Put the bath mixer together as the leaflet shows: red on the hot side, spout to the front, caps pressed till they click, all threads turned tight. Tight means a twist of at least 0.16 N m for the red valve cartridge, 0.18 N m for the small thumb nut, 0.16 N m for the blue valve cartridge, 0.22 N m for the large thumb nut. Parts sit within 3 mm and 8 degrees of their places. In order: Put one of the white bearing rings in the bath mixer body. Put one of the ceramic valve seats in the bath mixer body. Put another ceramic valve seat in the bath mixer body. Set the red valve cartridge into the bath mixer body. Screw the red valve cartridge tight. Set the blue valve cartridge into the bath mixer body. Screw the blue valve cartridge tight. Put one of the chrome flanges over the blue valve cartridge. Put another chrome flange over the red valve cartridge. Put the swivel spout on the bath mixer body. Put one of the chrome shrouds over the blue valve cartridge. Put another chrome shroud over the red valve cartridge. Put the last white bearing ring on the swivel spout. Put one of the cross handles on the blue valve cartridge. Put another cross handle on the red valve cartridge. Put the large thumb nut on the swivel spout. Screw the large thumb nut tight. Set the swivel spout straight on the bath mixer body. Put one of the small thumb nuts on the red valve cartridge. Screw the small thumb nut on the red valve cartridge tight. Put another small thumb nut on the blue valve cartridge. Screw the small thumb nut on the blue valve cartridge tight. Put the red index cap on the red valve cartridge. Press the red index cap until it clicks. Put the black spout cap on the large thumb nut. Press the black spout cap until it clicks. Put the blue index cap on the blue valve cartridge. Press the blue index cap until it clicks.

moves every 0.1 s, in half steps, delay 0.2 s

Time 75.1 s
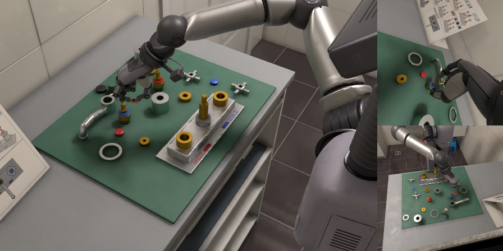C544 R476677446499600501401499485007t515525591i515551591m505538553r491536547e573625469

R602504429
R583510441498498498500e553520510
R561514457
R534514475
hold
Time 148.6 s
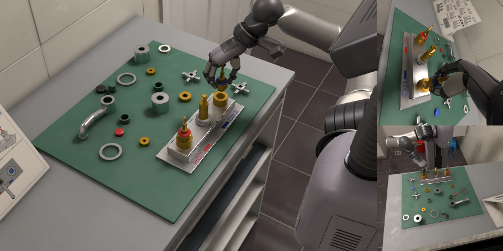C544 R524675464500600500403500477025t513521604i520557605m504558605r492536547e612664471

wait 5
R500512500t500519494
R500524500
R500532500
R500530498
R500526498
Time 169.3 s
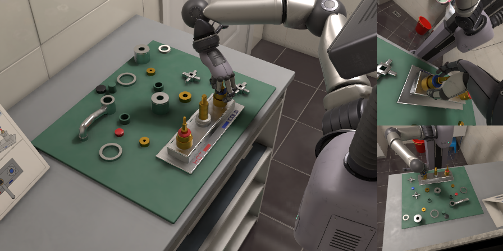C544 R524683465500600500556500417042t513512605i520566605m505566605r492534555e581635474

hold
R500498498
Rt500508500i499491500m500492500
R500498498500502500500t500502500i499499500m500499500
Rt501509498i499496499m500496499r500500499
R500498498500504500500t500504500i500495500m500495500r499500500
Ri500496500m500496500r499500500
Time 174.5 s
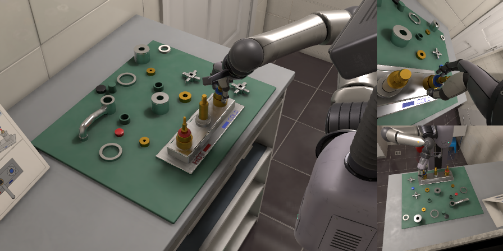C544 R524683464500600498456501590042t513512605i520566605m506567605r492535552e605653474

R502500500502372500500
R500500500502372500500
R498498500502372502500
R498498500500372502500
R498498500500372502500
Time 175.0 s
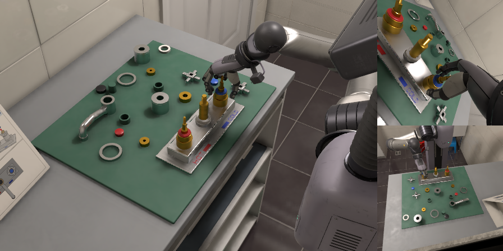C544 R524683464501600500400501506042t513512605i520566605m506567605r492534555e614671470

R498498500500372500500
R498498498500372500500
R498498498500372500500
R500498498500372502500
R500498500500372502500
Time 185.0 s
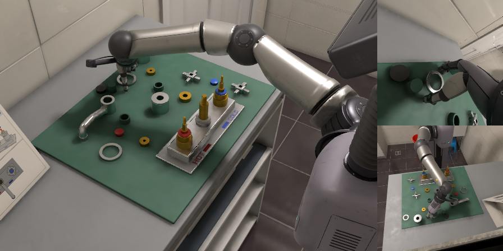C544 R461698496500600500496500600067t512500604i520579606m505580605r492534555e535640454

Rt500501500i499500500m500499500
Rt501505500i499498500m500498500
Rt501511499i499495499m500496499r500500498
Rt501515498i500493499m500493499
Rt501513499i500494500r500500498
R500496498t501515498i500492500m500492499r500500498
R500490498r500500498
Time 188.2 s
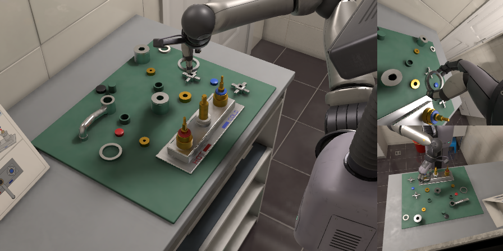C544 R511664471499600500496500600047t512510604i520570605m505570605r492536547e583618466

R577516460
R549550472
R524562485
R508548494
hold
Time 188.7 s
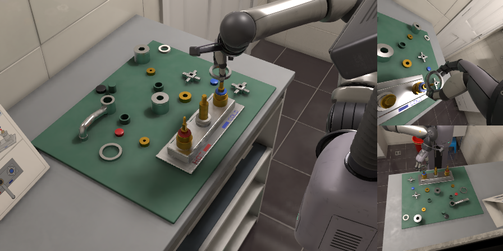C544 R524670464500600500497500600047t512510604i520570605m505570605r492536547e595625469

R500508498
hold
hold
hold
hold
hold
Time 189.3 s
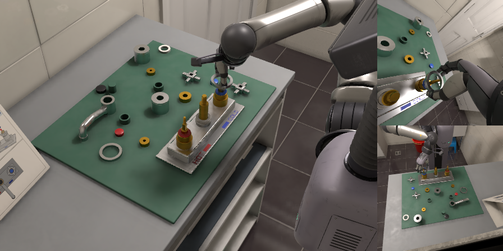C544 R524672464500600500497500600047t512510604i520570605m505570605r492536547e595626469

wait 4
R498500500
Rt502515498i498492500
hold
hold
R498510498
R498522498
R498540498
R500550498
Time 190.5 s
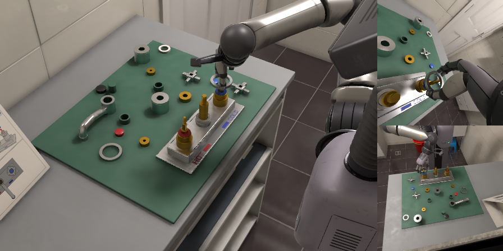C544 R524675464500600500497500600047t513510604i519570606m505570605r492536547e594626470

R500548498e493522511
R500540498
R498528498
R498520498
R500512498t500515498i500492499
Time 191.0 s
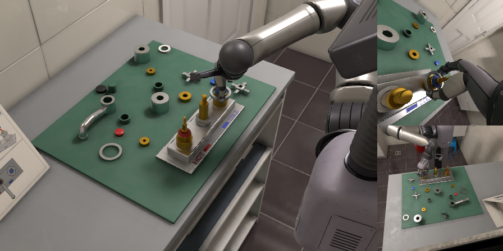C544 R524684464500600500497500600047t513510604i519570606m505570605r492536547e593629471

R500506498
hold
hold
hold
hold
hold
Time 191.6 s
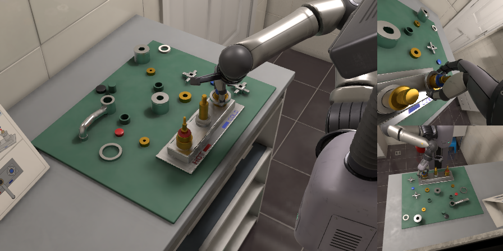C544 R524685464500600500497500600047t513510604i520570605m505570605r492536547e593630472

R498510498
R498520498
R500520498
hold
hold
hold
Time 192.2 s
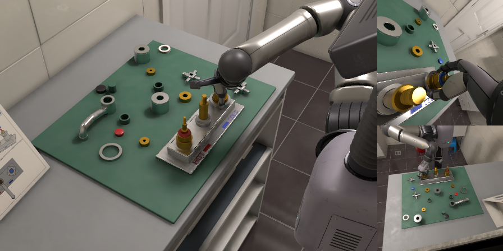C544 R524688464500600500497500600047t512510604i520570605m505570605r492536547e592630472

Rt500511499i500494500m500494500
Rt500504500i500498500m500498500
Rt500499500i500501500m500501500
Rt500498500i500502500m500502500
Rt500497500i500503500m500503500
Rt500496500i500504500m500504500
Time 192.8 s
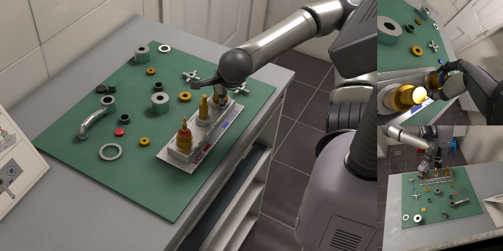C544 R524688464500600500497500600051t512508604i520571605m505572605r492536547e592630472

Rt500490500i500509500m500509500r500499504
Rm500507500r500498505
Ri500505500r500498506
Rr500499504
R498496498r500500503
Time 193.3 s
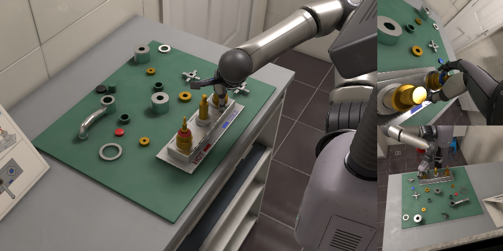C544 R524688464500600500497500600068t512499605i520580605m505580605r492535551e592630472

R498476498r500500502
R498450498
R493418494
R484398490
R458396476500496500500
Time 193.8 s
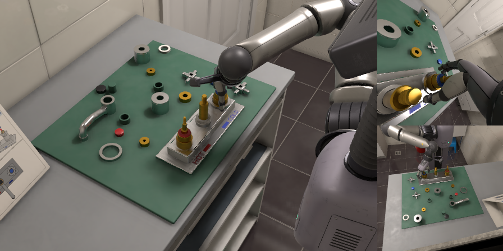C544 R523681464500600500497500600070t512498604i520581605m505581605r492534555e593628471

R433412462500492500500e445428463
R409450449500488500500e417434459
R394486441500488500500e399448458
R391518438500486500500
R391536438500486502500
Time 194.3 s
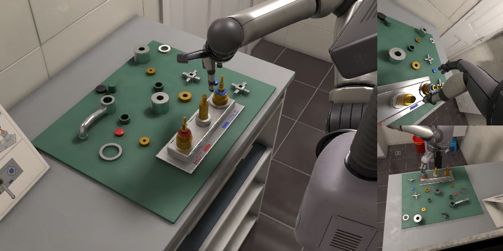C544 R509666457501600500491500600070t512498604i520581605m505581605r492534555e580614463

R394546441500486502500
R396550441500488502500
R396550441500488502500e393514455
R394550441500488502500e396524454
R394550441500486502500e400532451
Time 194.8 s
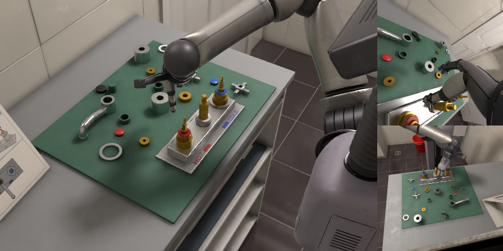C544 R486675444501600500482500598070t512498604i520581605m505581605r492534555e556611453

R394550441500486502500e404536443
R400550444500486502500e412542443
R407550448500488502500e420546445
R429548461
R450542474502494502500
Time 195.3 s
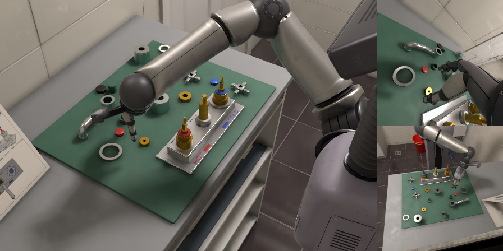C544 R464685432501600500472501596070t512498604i520581605m505581605r492534555e536619441

R476528488
hold
hold
R500498498500500500500
R500498498
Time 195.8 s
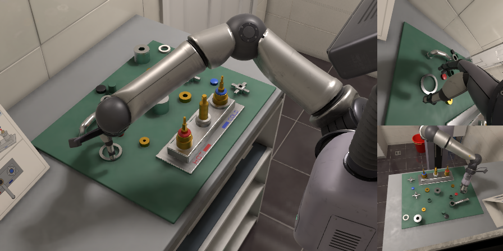C544 R457691428500600500470500595070t512498604i520581605m505581605r492534555e530624436

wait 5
R502498500
hold
hold
hold
R502514498
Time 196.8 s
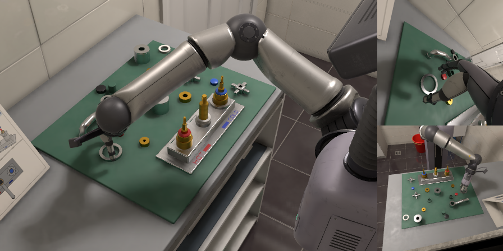C544 R458691429500600500470500595070t512498604i520581605m505581605r492534555e530624437

R502528498
R503536497
R500530498
R500518498
hold
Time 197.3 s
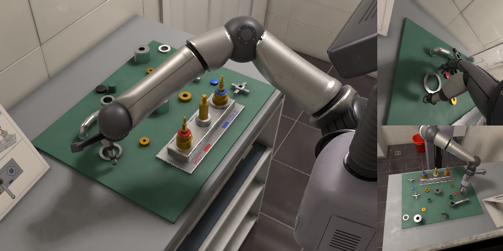C544 R458697429500600500470500595070t512498604i520581605m505581605r492534555e529625436

hold
hold
Rt500509500i500492500m500492500
Rt500512500i500488500m500488500
Rt500512500i500489500m500488500
Rt500501500i500501500m500499500
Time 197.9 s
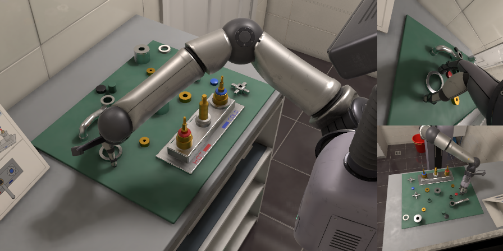C544 R458697429500600500470500595058t512504605i520574606m505576605r492534555e529626436

Rt501504500i500499500m500499500
Rt501510500i499496500m500497500r500500498
Rt501515499i499492500m500493499
Rr500500497
R502496498t501513498i500491499m500491498
R502492498m500492499r500500498
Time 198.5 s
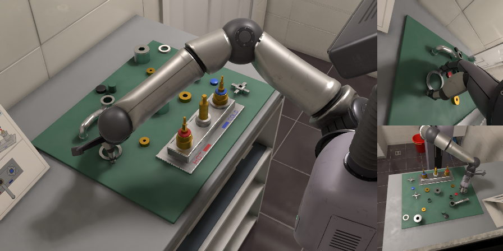C544 R458697429500600500470500595048t513510605i520571606m505571605r492534553e529626436

R500484498t500513498r500500498
R500476498t500515498i499493499r500500498
R500470498e507494506
R502466498t501515498m500494499r500500498
R502470500
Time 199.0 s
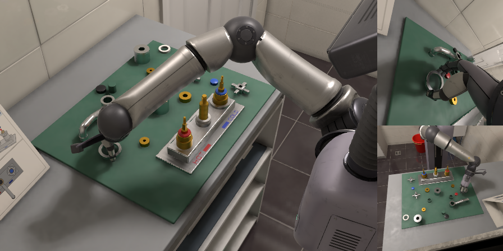C544 R458694428500600500470500595047t512510604i520569605m505570605r492534550e530624436

hold
R500490498i499493500r500501499
hold
hold
Rm500493499r500501499
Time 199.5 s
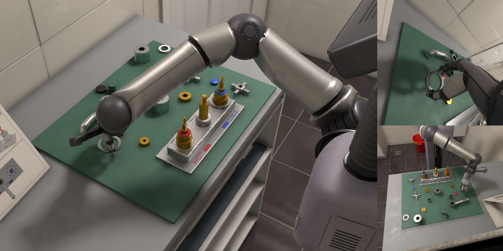C544 R458691429500600500470500595047t512510604i520570605m505570605r492535548e531623437

R511490498
R525474498
R549454499500498500500
R572438498
R588426500500498500500e575446540
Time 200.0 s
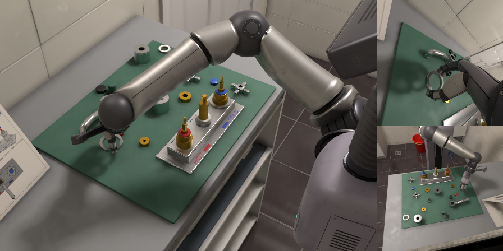C544 R463686429500600500469500595047t512510604i520570605m505570605r492536547e534620438

R597420499500498500500e583448541
R601420498500496500500e587454540
R601420498e590458535
R603422497500496498500e593466532
R605426497e595472532
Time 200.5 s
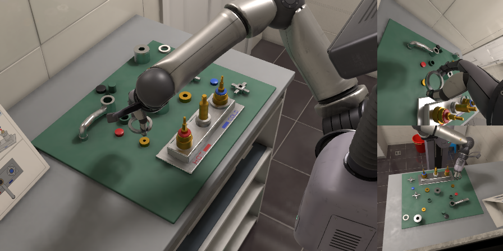C544 R481671429499600500467500595047t512510604i520570605m505570605r492536547e551609447

R599458498500498498500
R580508498500498498500
R553548500
R525560499
R509548498
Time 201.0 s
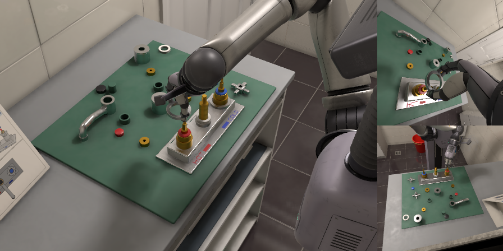C544 R500666429499600500465500594047t512510604i520570605m505570605r492536547e567606453

hold
hold
R500502498
hold
hold
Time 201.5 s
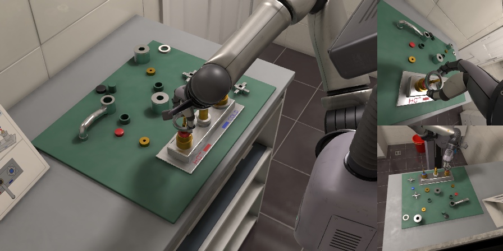C544 R501672429500600500466500594047t512510604i520570605m505570605r492536547e565607453

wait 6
R498498498
Re497506505
hold
hold
hold
hold
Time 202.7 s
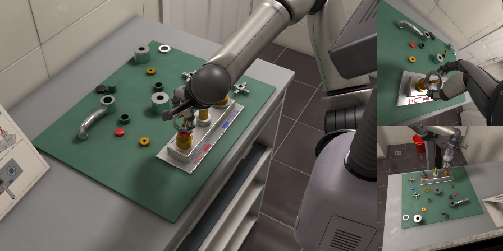C544 R501672429500600500466500594047t512510604i520570605m505570605r492536547e565608454

R498510498
R498522498
R498540498
R498550498
R500548498
R500538498
